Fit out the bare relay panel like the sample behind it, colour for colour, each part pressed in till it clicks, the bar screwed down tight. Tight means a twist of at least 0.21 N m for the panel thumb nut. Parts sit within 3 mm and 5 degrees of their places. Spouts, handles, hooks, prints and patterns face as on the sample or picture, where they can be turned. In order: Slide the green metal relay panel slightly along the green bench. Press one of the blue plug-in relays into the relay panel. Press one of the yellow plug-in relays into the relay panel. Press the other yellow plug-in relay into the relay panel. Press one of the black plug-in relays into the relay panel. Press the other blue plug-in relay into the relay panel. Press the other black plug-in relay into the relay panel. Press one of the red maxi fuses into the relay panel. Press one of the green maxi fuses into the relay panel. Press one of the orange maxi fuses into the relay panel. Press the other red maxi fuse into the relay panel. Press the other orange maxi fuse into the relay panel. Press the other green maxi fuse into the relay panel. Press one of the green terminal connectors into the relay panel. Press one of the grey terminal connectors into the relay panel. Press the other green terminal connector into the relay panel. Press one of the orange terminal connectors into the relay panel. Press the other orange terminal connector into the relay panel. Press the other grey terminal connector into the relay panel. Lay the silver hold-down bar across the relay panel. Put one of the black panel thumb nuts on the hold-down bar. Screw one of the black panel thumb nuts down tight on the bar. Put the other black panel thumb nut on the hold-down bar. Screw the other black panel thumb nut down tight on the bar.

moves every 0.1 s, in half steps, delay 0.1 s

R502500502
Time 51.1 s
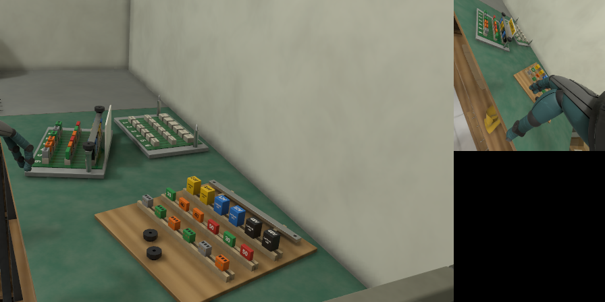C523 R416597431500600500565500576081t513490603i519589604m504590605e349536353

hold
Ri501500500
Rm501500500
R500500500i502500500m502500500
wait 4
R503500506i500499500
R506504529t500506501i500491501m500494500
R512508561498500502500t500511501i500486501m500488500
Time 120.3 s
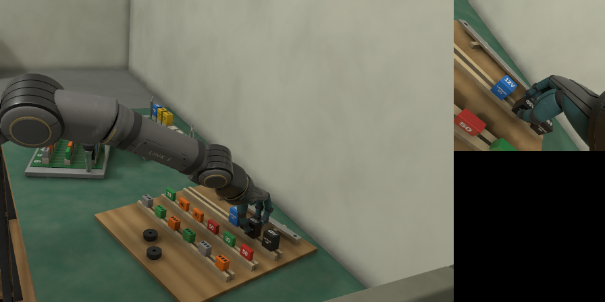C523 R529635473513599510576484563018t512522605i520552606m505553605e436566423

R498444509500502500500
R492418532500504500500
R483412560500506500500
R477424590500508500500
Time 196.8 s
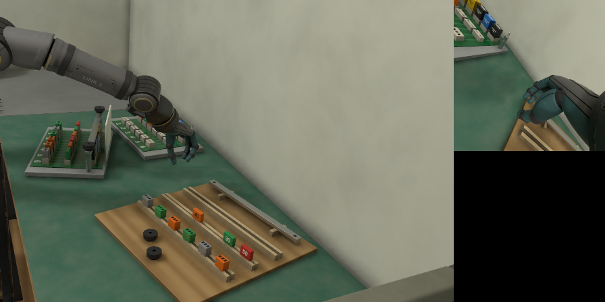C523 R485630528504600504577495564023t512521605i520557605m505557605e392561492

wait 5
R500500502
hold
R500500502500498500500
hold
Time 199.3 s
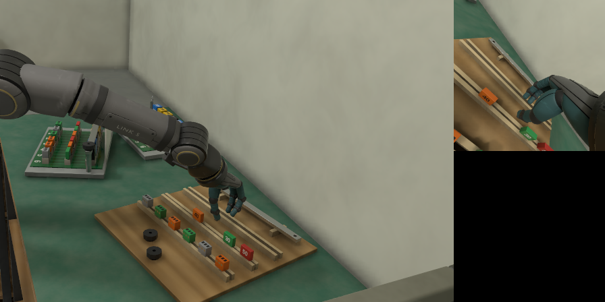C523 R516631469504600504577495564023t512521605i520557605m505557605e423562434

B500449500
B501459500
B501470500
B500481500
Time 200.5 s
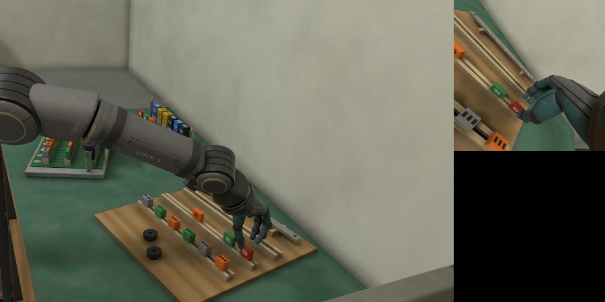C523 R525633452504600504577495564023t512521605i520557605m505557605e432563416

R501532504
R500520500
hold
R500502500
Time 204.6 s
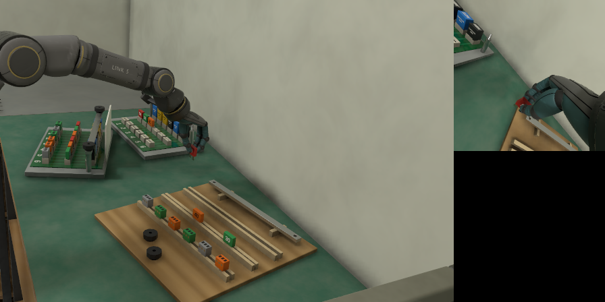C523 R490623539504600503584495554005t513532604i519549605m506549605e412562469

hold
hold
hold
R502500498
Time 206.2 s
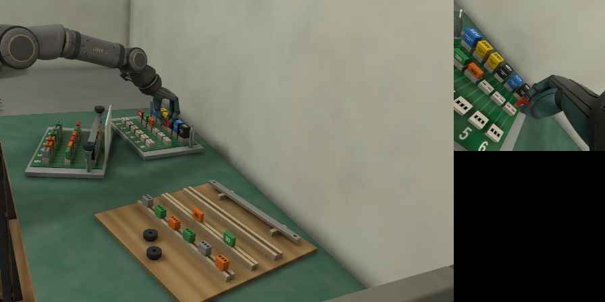C523 R467624591504600503584495553005t513532604i520549605m505549605e391564517

B503544501
B502532500
Rt500509497i499495498m500495498 B501519500
hold
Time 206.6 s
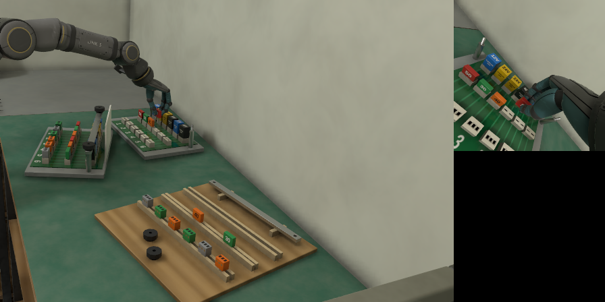C523 R461624604504600503584495553005t513532604i520549605m505549605e385564530

hold
hold
hold
hold
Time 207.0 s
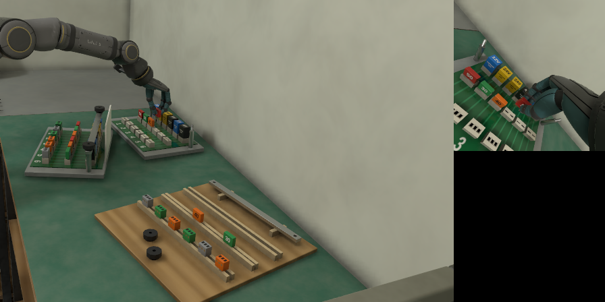C523 R461624604504600503584495553005t512532604i520549605m506549605e385564530

hold
hold
R499520494503500493500
R496542491508502488500
R494552489
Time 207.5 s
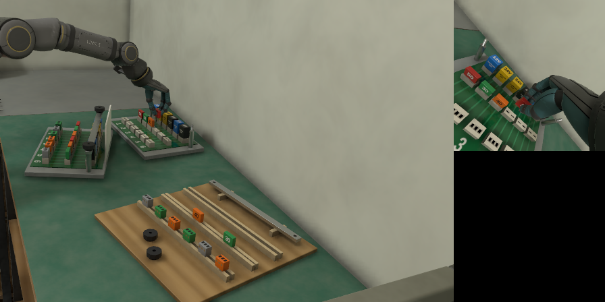C523 R461627604507600504584492553005t512532604i520549605m506549605e384563531

R497544493
R499528496502500498500
hold
hold
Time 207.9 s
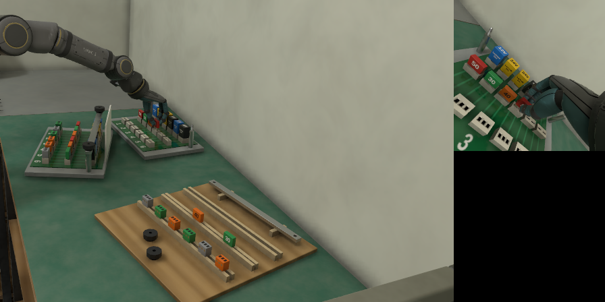C523 R460633603510599507584488552005t512532604i520549605m506549605e382563532

hold
R500510500t501513495i499494498m499493497
R500516500t502523490i498490496m499489494
R500522500t504530484i497486494m499485492
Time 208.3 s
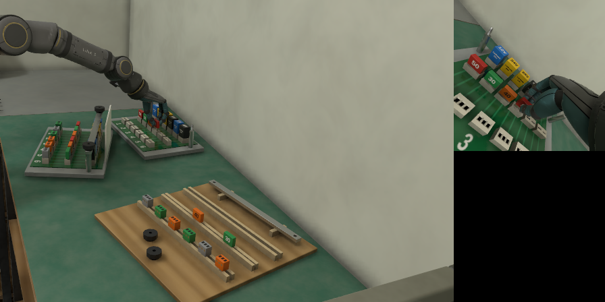C523 R460633603510599507584488552004t512532604i520549605m505549605e382564532

R502528498
R502530498i498485494
R501534496
R501534496
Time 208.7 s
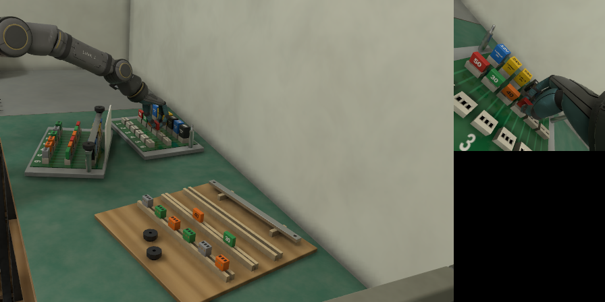C523 R460636603511599507584487553003t511533604i521548605m500548604e383565532

Rt506530484i497486494m504486493
hold
hold
hold
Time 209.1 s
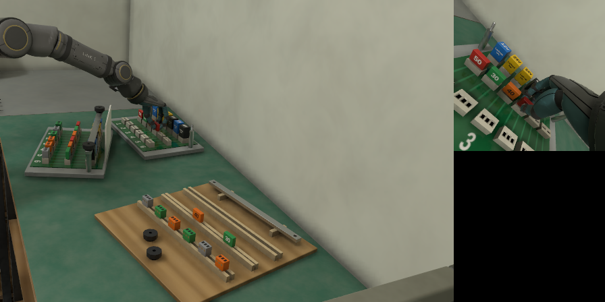C523 R460636603511599507584487552003t512533604i522548605m503549605e383565533

R500514498
R500506498
R500498500
R500494500t504523489i496489496m501488494
Rt501508497i498496499m501496498
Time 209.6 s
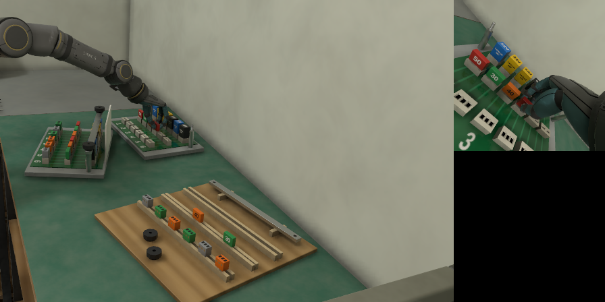C523 R460636603510599506584488552003t512533604i522549605m502549605e383565532

R500498498t500499500i501500500m500501500
R500498498t500499500i501501500
R500492498t500499500i501502500m500501500
R501466496t500498499i500502499m500502499
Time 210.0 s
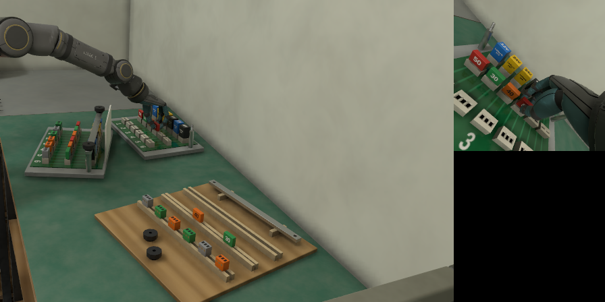C523 R460635603510599506584488552008t512531604i522551606m503551605e383564532

R504438487t500493499i500505499m500505499
R513418461500498500500t501491500i499506500m501508500
R521420431m502506501
R534440400498498502500i498502501m502501501
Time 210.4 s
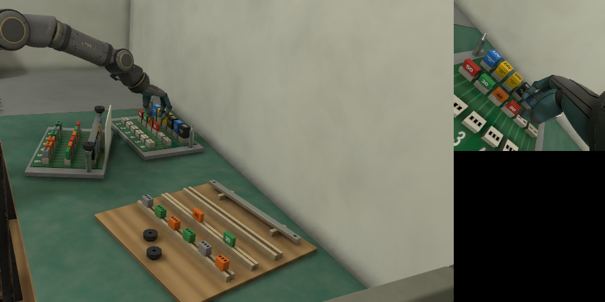C523 R462624598510599506584488553021t512523604i522557605m503558605e382557527

R539464383498498502500t500498501i499500500
R543484372498496502500i499500500m501499500
R542494370
R542498370498496502500
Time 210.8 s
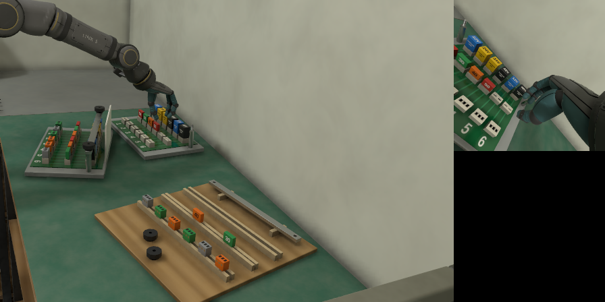C523 R469619577509599506583489555023t512521605i520557605m505557606e386548514

R542500370498496502500
R542500370498494502500
R542498370498494502500
R542498370
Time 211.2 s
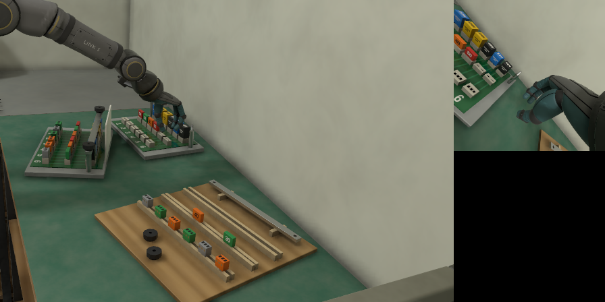C523 R476619555508600505581491557023t512521605i520557605m505557605e390544499

R542500370498496502500
R542500370498496502500
R542500370499494504500
R542500370
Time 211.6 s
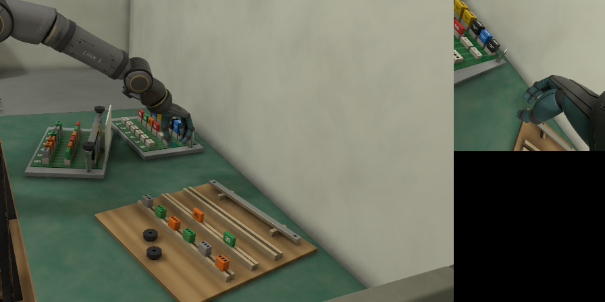C523 R483619533506600504580492559023t512521605i520557605m505557605e394545485

R542500370500496502500
R543500372498496502500
R543500372498496502500
R543500372498496502500
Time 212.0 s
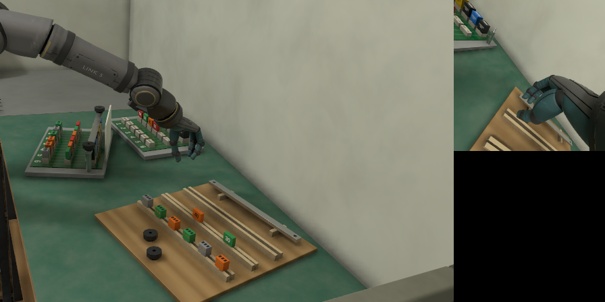C523 R490619511505600504579494562023t512521605i520557605m505557605e397550474

R542504370498496500500
R541518374500496500500
R537536383
R528558411500498500500
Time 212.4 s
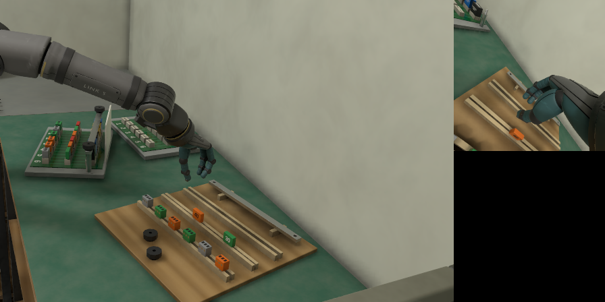C523 R497622490504600504577494563023t512521605i520557605m505557605e401559465

R518566444498498500500
R509552474
R504528491
hold
